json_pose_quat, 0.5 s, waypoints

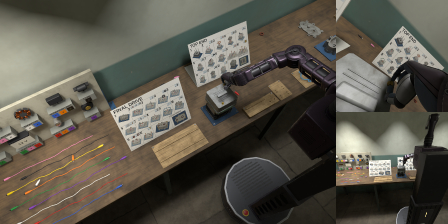R 549 57 193, 0 0 -100, 99 -14 0, 7, tips 14 25 90, 15 53 92, 6 37 55, -8 34 49, -18 34 44. Base. Camera -43 695 1407, 44 -19 -88, -49 -87 -5
{"arm": {"position": [0.549, 0.057, 0.193], "rotation": [0.002, -0.754, -0.657, -0.001], "gripper": 0.007, "thumb": [0.014, 0.025, 0.090], "index": [0.015, 0.053, 0.092], "middle": [0.006, 0.037, 0.055], "ring": [-0.008, 0.034, 0.049], "little": [-0.018, 0.034, 0.044]}, "base": [0.000, 0.000, 0.000]}

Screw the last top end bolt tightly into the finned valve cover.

{"arm": {"position": [0.549, 0.057, 0.203], "rotation": [-0.002, -0.707, -0.708, 0.000], "gripper": 0.008, "index": [0.015, 0.054, 0.091], "middle": [0.006, 0.037, 0.063], "ring": [-0.008, 0.034, 0.054], "little": [-0.017, 0.033, 0.049]}}
